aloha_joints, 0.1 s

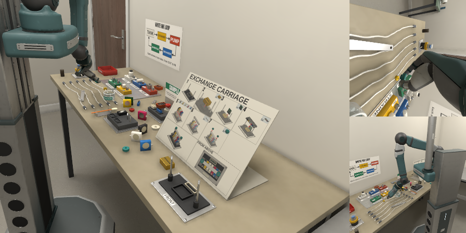R joints -78 64 125 -55 -64, 174 433 66, 61 26 -75, -56 81 -17, 12, tips 15 26 124, 15 62 126, 7 45 63. Torso joints 836. Base. Camera 371 -1049 541, 16 89 -42, 99 -14 7
[-1.365, 1.124, 2.183, -0.959, -1.111, 0.12, 0.015, 0.026, 0.124, 0.015, 0.062, 0.126, 0.007, 0.045, 0.063, 0.836, 0.000, 0.000, 0.000]

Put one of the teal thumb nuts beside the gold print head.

[-1.237, 1.043, 2.231, -0.796, -1.094, 0.00, 0.015, 0.035, 0.123, 0.016, 0.053, 0.124, 0.007, 0.045, 0.063, 0.836, 0.000, 0.000, 0.000]
